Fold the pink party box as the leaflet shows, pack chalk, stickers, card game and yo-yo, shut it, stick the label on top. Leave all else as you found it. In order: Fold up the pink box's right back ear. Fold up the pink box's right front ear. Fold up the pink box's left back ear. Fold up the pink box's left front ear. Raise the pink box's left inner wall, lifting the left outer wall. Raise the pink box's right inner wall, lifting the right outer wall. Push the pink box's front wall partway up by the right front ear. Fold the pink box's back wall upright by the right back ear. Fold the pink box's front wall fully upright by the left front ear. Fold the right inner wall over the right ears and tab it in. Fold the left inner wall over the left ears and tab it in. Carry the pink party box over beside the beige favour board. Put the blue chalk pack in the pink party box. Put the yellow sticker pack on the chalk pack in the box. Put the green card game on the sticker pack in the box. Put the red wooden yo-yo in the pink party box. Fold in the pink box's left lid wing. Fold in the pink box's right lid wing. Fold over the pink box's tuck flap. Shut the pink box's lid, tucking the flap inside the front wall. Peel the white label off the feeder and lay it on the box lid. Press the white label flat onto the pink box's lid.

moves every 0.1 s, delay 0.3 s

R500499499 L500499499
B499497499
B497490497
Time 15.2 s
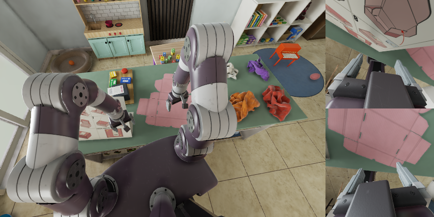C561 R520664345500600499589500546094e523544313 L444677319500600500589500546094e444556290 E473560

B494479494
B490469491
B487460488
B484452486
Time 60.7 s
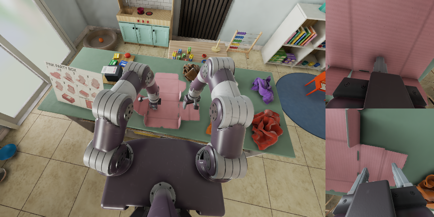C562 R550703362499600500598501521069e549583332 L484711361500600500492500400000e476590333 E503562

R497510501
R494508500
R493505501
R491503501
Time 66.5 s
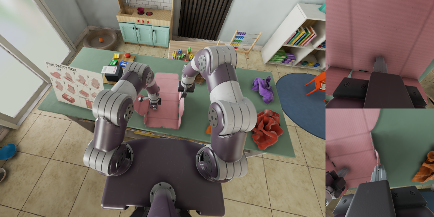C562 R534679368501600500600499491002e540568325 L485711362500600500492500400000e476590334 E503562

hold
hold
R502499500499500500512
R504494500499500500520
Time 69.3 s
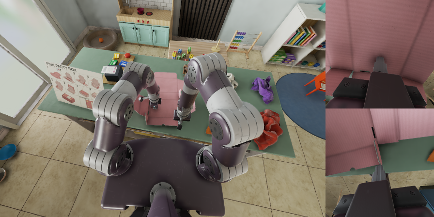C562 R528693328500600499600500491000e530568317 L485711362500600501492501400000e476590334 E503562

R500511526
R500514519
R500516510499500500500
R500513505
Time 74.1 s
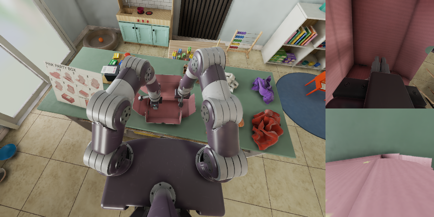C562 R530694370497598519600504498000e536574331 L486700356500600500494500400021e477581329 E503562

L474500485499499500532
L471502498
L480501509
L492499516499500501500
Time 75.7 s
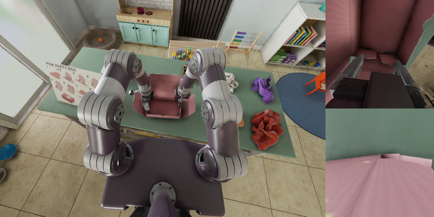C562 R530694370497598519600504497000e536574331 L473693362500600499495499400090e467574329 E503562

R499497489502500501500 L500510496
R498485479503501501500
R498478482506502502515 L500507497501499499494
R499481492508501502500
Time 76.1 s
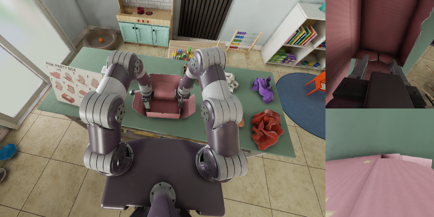C562 R530694369497598520600504498000e536574331 L474695363499600499495499400064e467576330 E503562

R500488497509500502500
R501491499510500502500 L500506497500500500500
R501491499510500501500
R501491499509500501500
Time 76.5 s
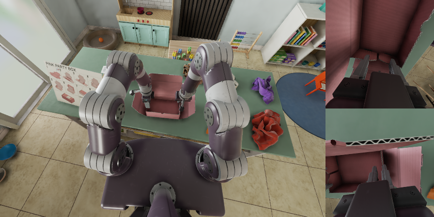C562 R530686363495595529600507497015e536566326 L474694363500600500495500400059e467576330 E503562

R501491499510500502500
R501490498510500502500
R502490498510500501510
R513485500516501500500 L500505497
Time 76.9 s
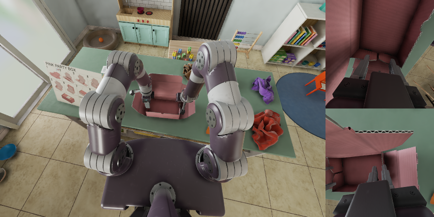C562 R530683362493590543600509498015e536563323 L474694363499600500495500400059e467576330 E503562

R532476501525502498495 L500504497500500499506
R547476500523502497500
R554486500512502497500 L500505497501500500500
R554500503501499504500
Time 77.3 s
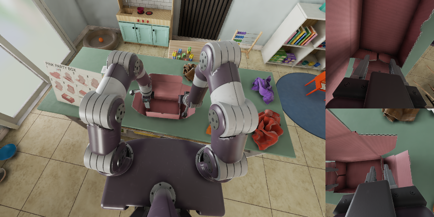C562 R534677362492579561599511499025e538562321 L474694363499600500495500400059e468576330 E503562

R552511505495494513500
R548524504491492517500
R541536503488492517500
R523546502488496516505
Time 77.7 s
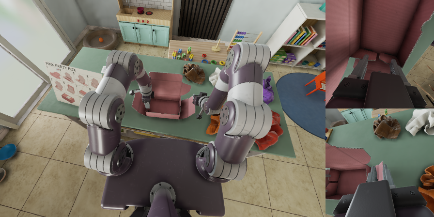C562 R556673363489569571599515501020e558563321 L474694363499600500495500400065e467576330 E503562

R498554501488504514500
R485544501490507509505
R488520500495504504500
hold
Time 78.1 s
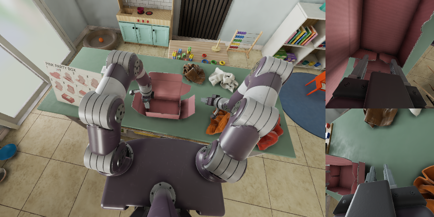C562 R569690364465574558591540504025e583576321 L473694363499600501494501400065e467576330 E503562

hold
hold
hold
hold
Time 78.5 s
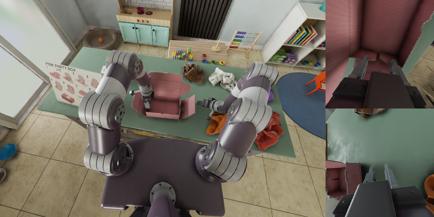C562 R566699365463575555589546496030e583586326 L474694363499600501494501400065e467576329 E503562

hold
R498499499
R497499499
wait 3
R482498494501503507500
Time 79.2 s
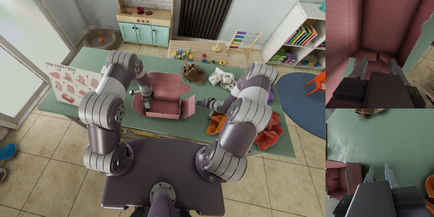C562 R566698364464575555589546496030e583586326 L474694363499600501494501400065e467576329 E503562

R463496490501505515513
R453491495501504516500
R449486501501501514526
R453485503501500510500
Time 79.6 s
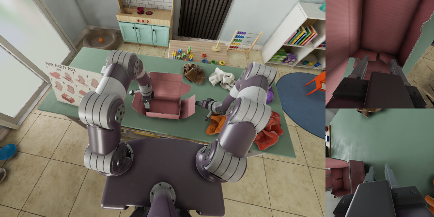C562 R560698363460572556585552494030e582587327 L474694363499600501494501400065e467576329 E503562

R458487503501500505500
R464489503
R469491503501499499500
R474496501500499496500
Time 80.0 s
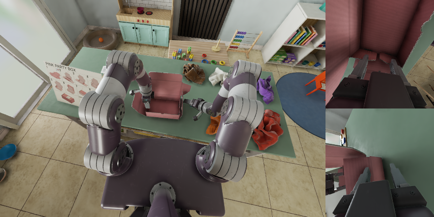C562 R541693363450564558575566492058e572587331 L474694363499600501494501400064e467576329 E503562

R478500501499499492500
R484502501499500489500
R489505500499500487500
R494508500498500486500
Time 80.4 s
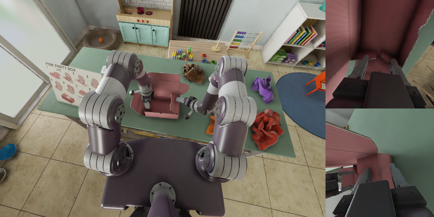C562 R529690365452566558577563492058e558584333 L473694363499600501494501400065e467576330 E503562

R498510500498500486500
R500511500498500485500
R500511500498500484493
R500512499498500484500
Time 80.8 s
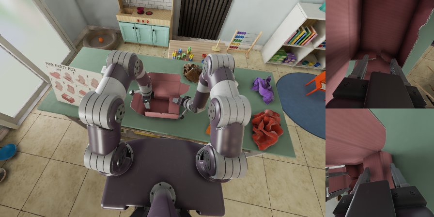C562 R526693365466575557588547491058e546581332 L474694363499600501494501400065e467576330 E503562

R502513499498500485493
R503515499498500486500
R503515499499500486493
R501515498499500486500
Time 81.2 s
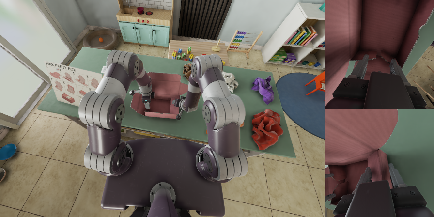C562 R526698365483582555596526491045e537581332 L474694363500600501495501400065e467576330 E503562

R501514498499500488495
R503509498499500490500
R505503499499501492493
R507499499499501494500
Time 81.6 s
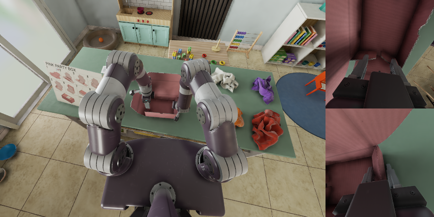C562 R527704365500584554599506491033e528586332 L474694363500600501495501400065e467576330 E503562

R507497499499500496490 L499505497
R506498499500500498489
R504500499500501499491
hold
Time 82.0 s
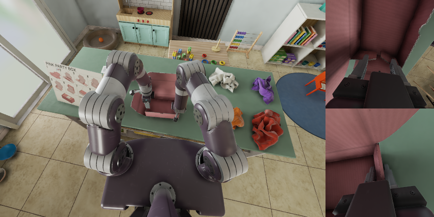C562 R529705365508585552599496490020e525587331 L474694363500600501495501400065e468576330 E503562

hold
hold
hold
hold
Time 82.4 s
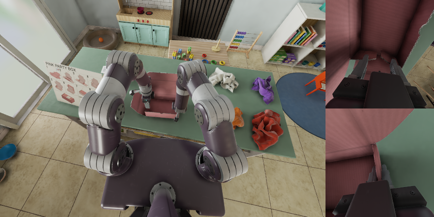C562 R530705365508585552599497490014e525587331 L474694363500600501495501400065e467576329 E503562

R502500500506500498508
R502500500511500497500
R502500500510500497500
R501502501
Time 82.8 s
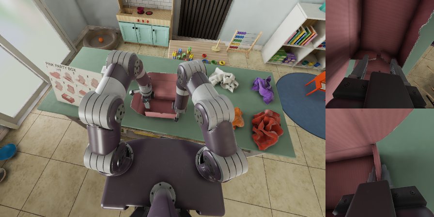C562 R530705364508585552599496490014e525587331 L474694363500600501495501400064e467576329 E503562

R500503501
R500504501
R500505501
hold
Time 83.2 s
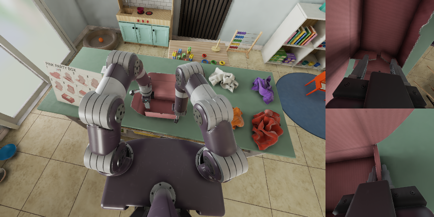C562 R530706364509581558599496490014e524589331 L474694363500600501495501400064e467576330 E503562

hold
R500507501504499499509
R500509501
R500510500
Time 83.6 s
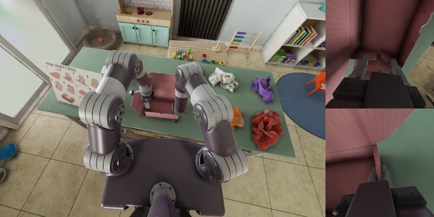C562 R530706365510581558599496490014e524590331 L474694363500600501495501400064e467576330 E503562

R500512500503499499509
R500513500
R500513500503499499509
hold
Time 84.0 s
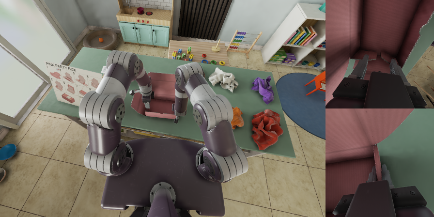C562 R530706365510581559599496490015e524590332 L474694364500600501495501400064e467576330 E503562

hold
hold
R500510501504499498504
R500508501
R500507501504498498504
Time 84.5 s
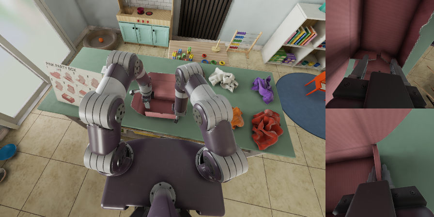C562 R530706365509581558599496489015e524590332 L474694364500600501495501400065e467576330 E503562

R500506501
hold
hold
R500506501504498497509
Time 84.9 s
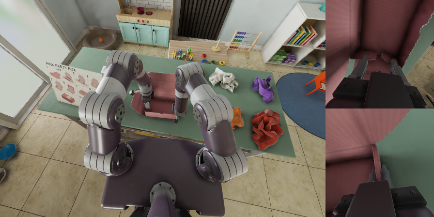C562 R530706365509581558599497489013e524590332 L474694363500600501495501400065e467576330 E503562

R500507500
R500509500
R500510500503499498509
R500511500
R500512500
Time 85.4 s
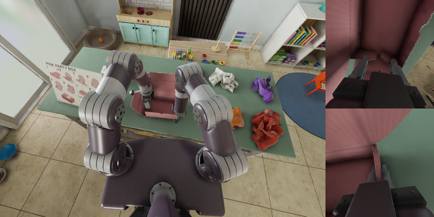C562 R530706365509581558599496490014e524590332 L474694363500600501495501400065e467576330 E503562

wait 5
R500513500504499500509
hold
R500513500
R500513501504499499509
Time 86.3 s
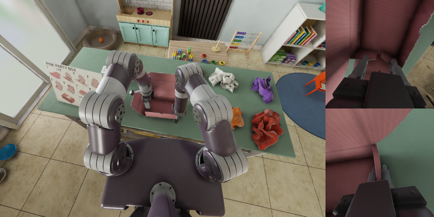C562 R530706365509581558599496490014e524590332 L474694364500600501495501400065e467576330 E503562

hold
R500513501
hold
hold
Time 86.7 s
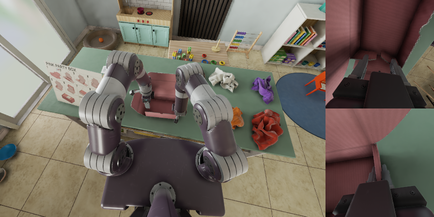C562 R530706365509581558599497489015e524590332 L474694364500600501495501400065e467576330 E503562

hold
hold
hold
hold
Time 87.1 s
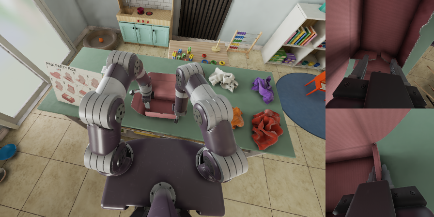C562 R530707365509582557599497490015e524590332 L474694364500600501495501400065e467576330 E503562

R500513501
hold
hold
hold
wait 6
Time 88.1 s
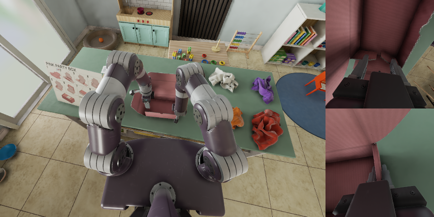C562 R530707365508582557599497490014e524590332 L474694364500600501495501400065e467576330 E503562

hold
hold
hold
hold
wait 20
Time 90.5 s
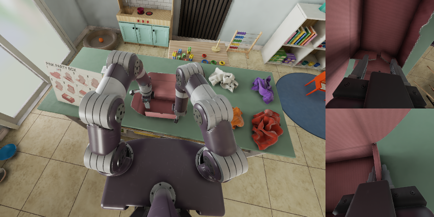C562 R530707365508582557599497490014e524590332 L474694364500600501495501400065e467576330 E503562

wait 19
R499508500503499500490 L497492508512491496500
R498504499500500500500 L494478517526482492483
R498503499501499499496e497505499 L495466513536475487500e489468472
R498503499501499499500 L493461501539471482473
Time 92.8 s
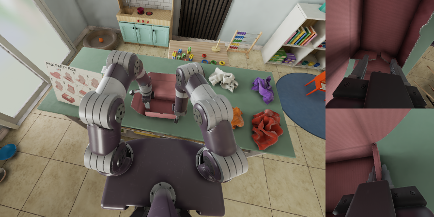C562 R530707365508582557599497490015e524590332 L474694364500600502496502400065e467576330 E503562

L478461499537470480500
L462468504530471480495
L450480509516476476500
L445492510501482470500
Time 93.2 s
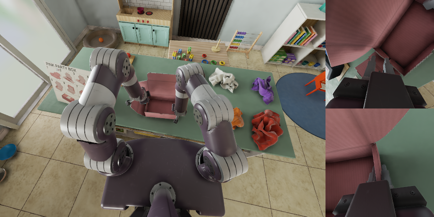C562 R529707364508582556599498490013e524590331 L470680367509584554538547421026e463565319 E503562

L445506511490487466500
L448518509483489465500
L455532508478488466500
L466543506476486468505
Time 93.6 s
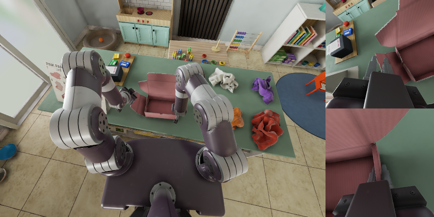C562 R529707364507582556599498490013e524590331 L449672372517569571578534448021e446565316 E503562

L490552503475478471500
L514552499476474475505
L533532496483482479500
L542508494492493481513
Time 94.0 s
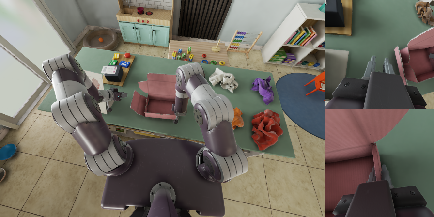C562 R530707363507583556600498490013e525590331 L433688375542573553590475464026e421576324 E503562

L549493493497499484500
L552486493499500486515
L549485494500500491500
L543487494500501495500
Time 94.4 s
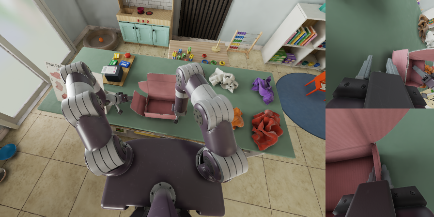C562 R529707364507583556599498490013e525590331 L446698374554570547581442491043e421590332 E503562

L537489495500501499500
L532492496500501501500
L527495496501501504500
L523499496501500508500
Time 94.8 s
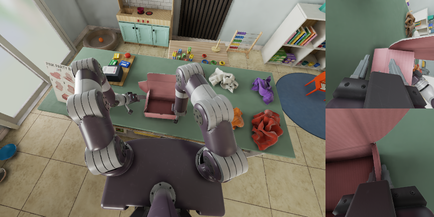C562 R529707364508583555599498490013e525590331 L465693372561564547575434492058e431588335 E503562

L516503497501500511500
L510506498501501513500
L506508498502501514500
L504510499502500514500
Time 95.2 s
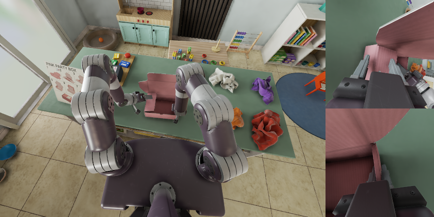C562 R529707364508583555599498490013e525590331 L475691371556568547580441492058e442583335 E503562

L503512499501500515500
L502513500501501515494
L500513499501501515500
L499513498501500514491
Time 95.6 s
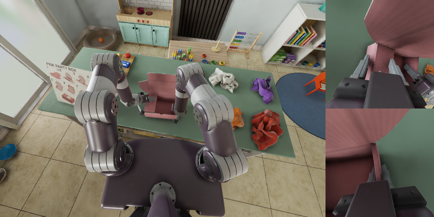C562 R529707364508583555599498489013e525590331 L476695371540577549591459490058e452581334 E503562

L499515499501500514500
L500518499501500513490
L499516499501500512493
L502518498500500511496
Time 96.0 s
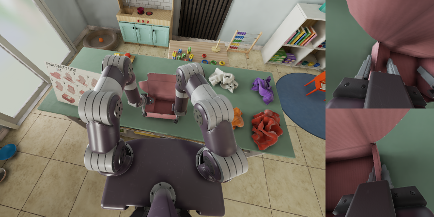C562 R530707364508583555599498489013e525590331 L475700371523583551597480489045e460583333 E503562

L500512499501500509500
L499506499500501507490
L498504499500500505500
L498502499500500503490
